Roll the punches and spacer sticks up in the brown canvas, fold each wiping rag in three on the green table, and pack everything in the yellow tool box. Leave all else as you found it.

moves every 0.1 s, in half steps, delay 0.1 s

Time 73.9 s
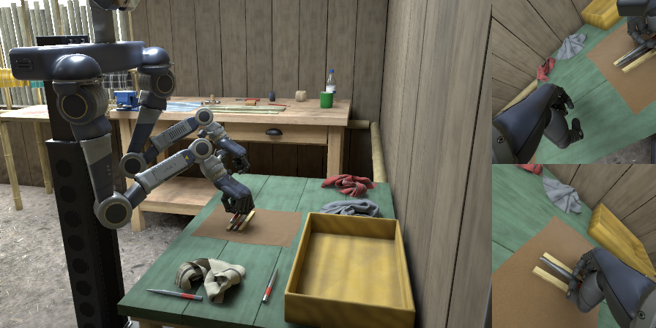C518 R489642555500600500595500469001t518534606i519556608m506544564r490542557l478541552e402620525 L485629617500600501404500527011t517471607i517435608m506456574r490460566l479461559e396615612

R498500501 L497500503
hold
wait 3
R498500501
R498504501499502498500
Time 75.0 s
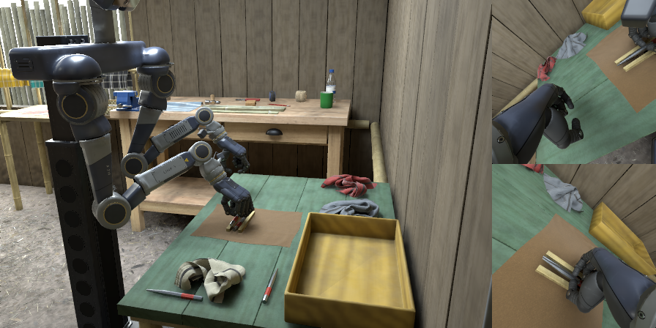C518 R488644556500600499595500468001t518534606i519556608m506544564r490542557l478541552e401620525 L485629618500600500404500527011t517471607i517435608m506456574r490460566l479461559e397616612

hold
R497500500
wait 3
Rt500502499i500498499
Rt500501500i500499500
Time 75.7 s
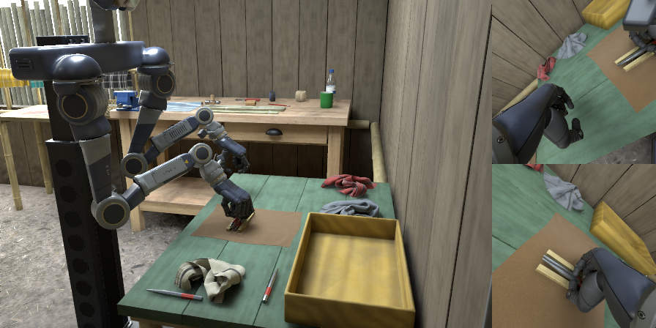C518 R488645556500600499595500468001t518534606i519556608m506544564r490542557l478541552e400620525 L485629619500600500404500527011t517471607i517435608m506456574r490460566l479461559e397616612

Rt500498500i500502500
Rt500497500i500503500
Rt500494500i499508500m500500502r500499501l500499501
Rt500494501i499509500m500499505r500500502l501498503
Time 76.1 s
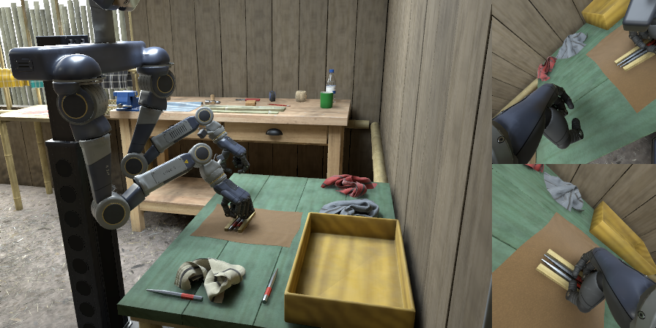C518 R488645556500600499595500468003t518533606i519557608m506544564r490542557l478541552e400620525 L485629619500600500404500527011t517471607i517435608m506456574r490460566l479461559e397616612

Rt500497500m500500506r500498506l501498503
Rm500500506l501499505
Rm500500505r500500504
Rr500500502l500500503
